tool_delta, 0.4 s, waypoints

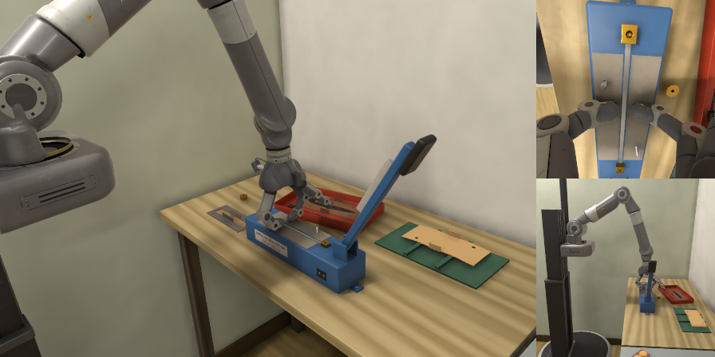R 7 515 959, 4 100 2, 77 -4 63, 14, tips 0 -21 158, 30 124 158, 0 17 160, -30 124 158. Base. Camera 593, -3 38 93, 100 8 0

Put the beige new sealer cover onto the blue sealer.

R508502463500500500499t500501500i500501499m500500500r500501499 B500500500
